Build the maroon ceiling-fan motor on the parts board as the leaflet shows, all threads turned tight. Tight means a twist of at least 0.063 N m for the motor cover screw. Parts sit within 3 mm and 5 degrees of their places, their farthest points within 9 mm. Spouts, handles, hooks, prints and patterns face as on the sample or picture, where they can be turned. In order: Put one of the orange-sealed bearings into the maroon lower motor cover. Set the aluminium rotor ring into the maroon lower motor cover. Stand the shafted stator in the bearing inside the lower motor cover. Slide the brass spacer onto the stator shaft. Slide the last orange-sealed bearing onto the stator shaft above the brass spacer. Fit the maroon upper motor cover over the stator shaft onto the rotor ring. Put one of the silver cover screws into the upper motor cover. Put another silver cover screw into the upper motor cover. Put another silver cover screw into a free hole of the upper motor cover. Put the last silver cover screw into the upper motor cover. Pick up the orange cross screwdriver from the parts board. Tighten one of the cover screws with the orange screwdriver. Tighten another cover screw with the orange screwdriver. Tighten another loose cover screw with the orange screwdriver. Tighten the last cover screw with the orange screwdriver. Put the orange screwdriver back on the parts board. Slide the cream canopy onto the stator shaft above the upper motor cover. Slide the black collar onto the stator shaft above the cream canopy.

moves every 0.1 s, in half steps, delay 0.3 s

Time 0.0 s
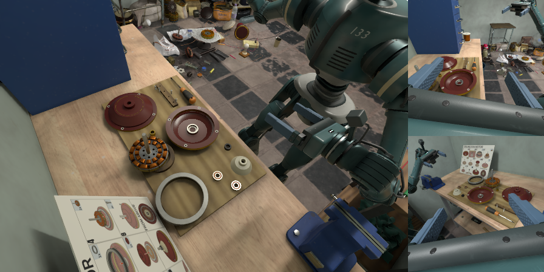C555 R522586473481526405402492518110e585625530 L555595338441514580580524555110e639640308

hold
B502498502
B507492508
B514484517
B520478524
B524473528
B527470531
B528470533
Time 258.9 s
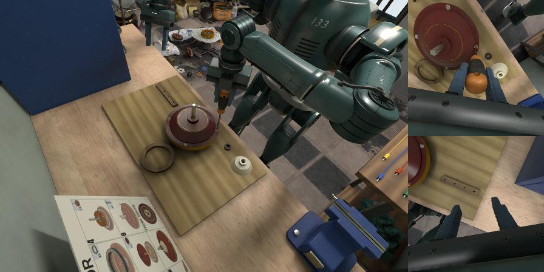C555 R463622435488594468406500534054e500583520 L522617365499600499592501461030e579571315

L500502500500602500500e502502498
L500502500498602502500
L500502500498602502500
L498502500500594500500
L498496498500554500500
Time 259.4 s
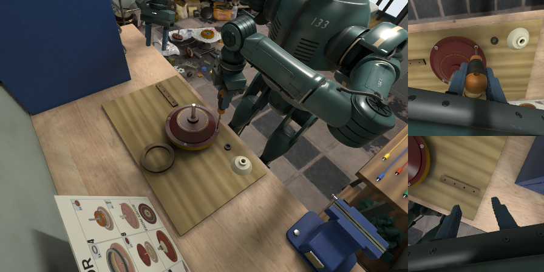C555 R463623435488594468406500534054e500583520 L522617365498600500519501402030e579574315

L500492500498506500500
L500490500498452500500
L500496500500412500500
L500498500500398502500
L500500500500396500500
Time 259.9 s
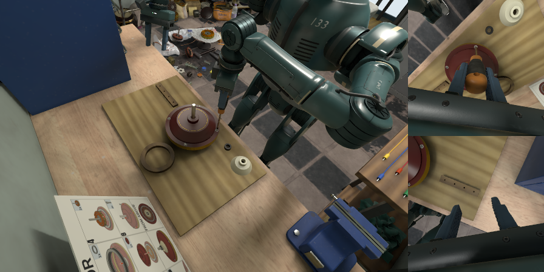C555 R463622435488594468406500534054e500583520 L522616364498600500475500403030e579575315

L500500500500394500500
L500500500500392500500e500480504
L500498500500394500500
L500498500500394500500
L500500500500394500500
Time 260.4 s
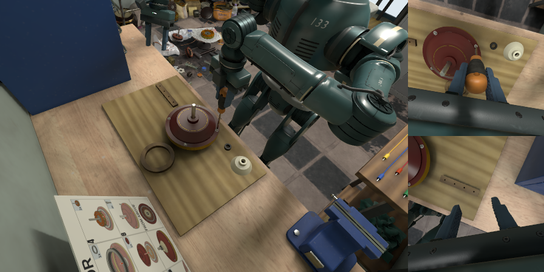C555 R463622435488594468406500534054e500583520 L522616364498600499567500425030e579573315

L500500500500394500500
L502500500500394500500
L502500500500394500500
L500500500500394500500
L500500500500394500500e502482504
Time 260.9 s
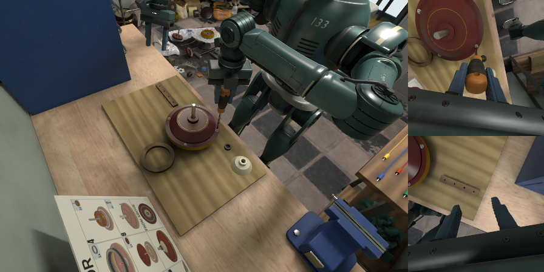C555 R463623435488594468406500534054e500583520 L522616364500600498598500517030e579569316

L500498500498392500500
L500498500498394500500
L500500502500394500500
L502500500500394500500
L500498500500394500500
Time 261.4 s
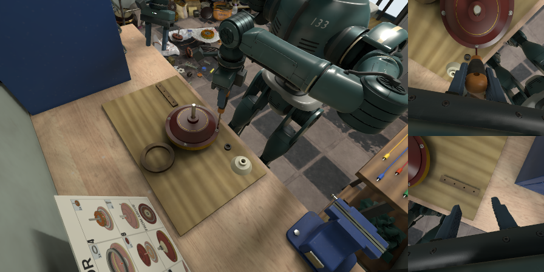C555 R463622435488594468406500534054e500583520 L522616364501600499536501593030e579565316

L500500502500394500500e506480503
L500500500500394500500
L500500500500394500500
L500500500500394498500
L500500500500400500500
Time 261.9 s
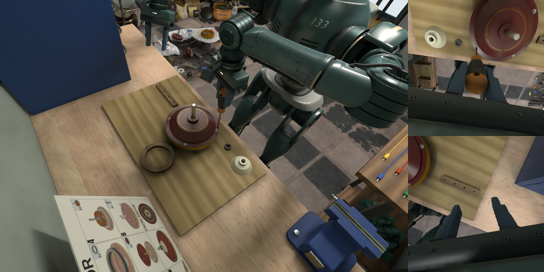C555 R463622435488594468406500534054e500583520 L522616365501600501440500580030e580561317

L500498502500438500500
hold
hold
hold
L498506498
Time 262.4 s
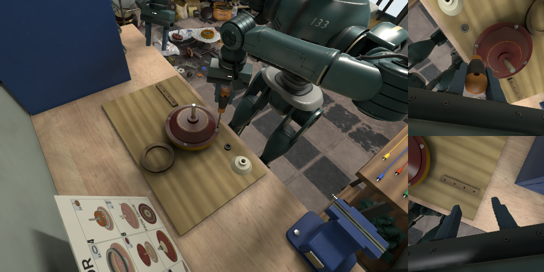C555 R463622435488594468406500534054e500583520 L523616365500600502401500514030e582557317

L498512498500506500500
L500508500500544500500
L500502500500586500500
L500502498500604500500e494512499
L500502498500608500500
L500502498500608502500
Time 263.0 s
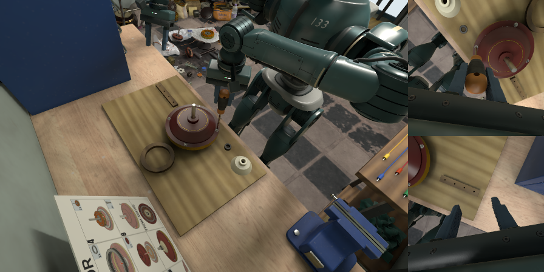C555 R463622435488594468406500534054e500583520 L522617365501600502404500528030e581559317

L500502498500608502500
L500502498500608500500
L500502498498606500500
L500502498498608500500
L500502498500608500500
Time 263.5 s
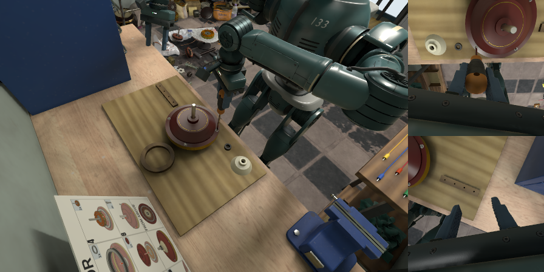C555 R463622435488594468406500534054e500583520 L522617365502600501474499597030e580563316

L500502496500608500500e498508500
L500502498498608502500
L500502498498606502500
L498502498498606500500
L498502496498606500500
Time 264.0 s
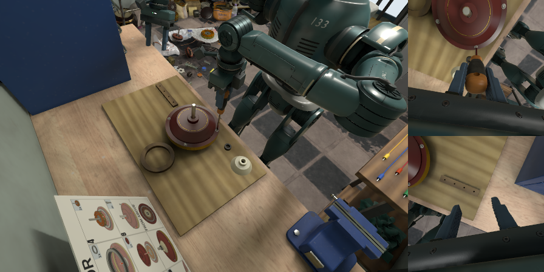C555 R463623435488594468406500534054e500583520 L522617364501600500570499572030e579567316

L498502498498608502500
L498502498498608502500
L498502498498608502500e500506498
L498502498498608502500
L498502498498608502500
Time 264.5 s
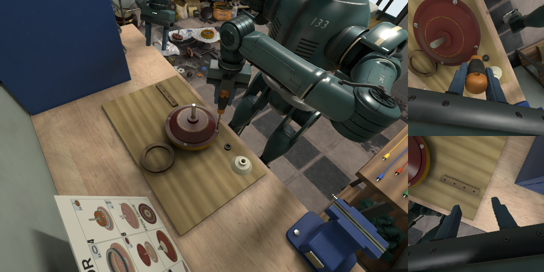C555 R463622435488594468406500534054e500583520 L522618365499600499597500478030e579571315

L498502498498608502500
L498502498498606502500
L498502498500606502500
L498500498500600502500
L498496500498558502500
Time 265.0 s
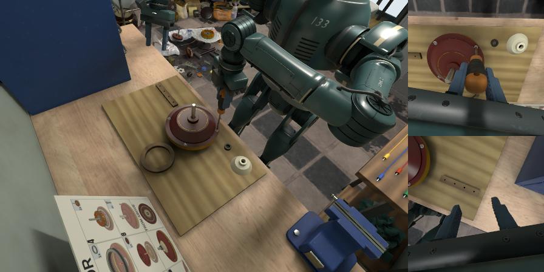C555 R463622435488594468406500534054e500583520 L522618365498600500530501405030e579574315

L498492500498506502500
L498490500498452502500e502480502
L500496500498412500500
L500498500500396500500
L500500500500394500500
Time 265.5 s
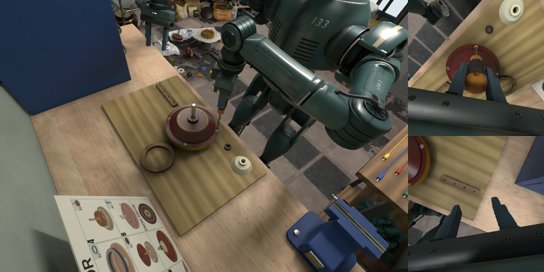C555 R463623435488594468406500534054e500583520 L522617364498600501468501405030e579575314

L502500500500394500500
L500500500500394500500
L500500500500394500500
L500500500500394500500
L500498500500394500500e502482502
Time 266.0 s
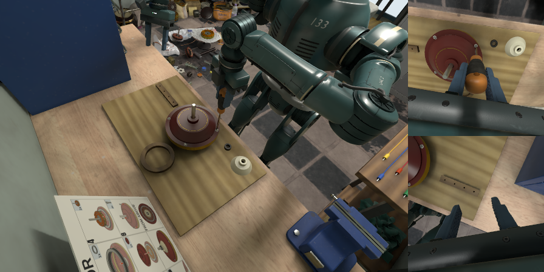C555 R463622435488594468406500535054e500583520 L522616364498600499558500418030e579572315

L500498500500394500500
L502500500500394500500
L502500500500394500500
L500498500500394500500
L500500500500394500500
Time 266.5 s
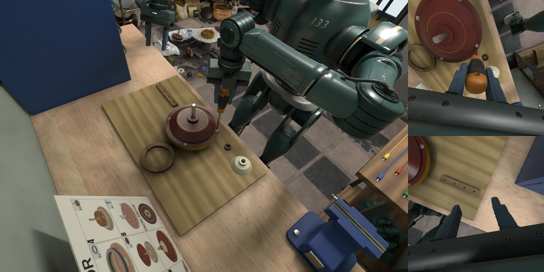C555 R463622435488594468406500534054e500583520 L522616364500600498600500506030e579568316

L500500500500394500500e504482502
L500500500498394500500
L500500500498394500500
L500500500500394500500
L500498500500394500500
